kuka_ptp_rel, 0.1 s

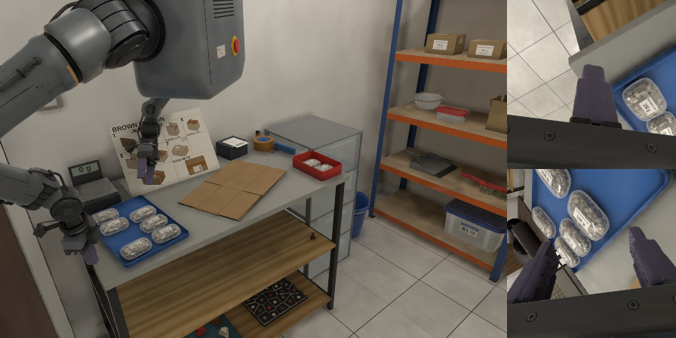R joints 52 53 -100 84 -36 26 -76, 354 -209 108, -16 69 -70, 16 -68 -71, 76. L joints 51 53 -108 110 -37 -31 -36, 274 210 79, 4 -17 -99, 23 -96 17, 0. Torso joints 669. Base. Camera -381 810 714, 25 -86 -44, -96 -27 -3

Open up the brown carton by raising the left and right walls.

R: PTP_REL {A1 -0.01, A2 -0.10, A3 0.03, A4 -0.04, A5 0.03, A6 -0.02, A7 0.04}
L: PTP_REL {A1 0.05, A2 0.11, A3 0.00, A4 0.01, A5 -0.03, A6 0.05, A7 -0.06}
L: GRIP(0.2)
SET_base({forward -6.9, left -11.6, turn_left -1.06})
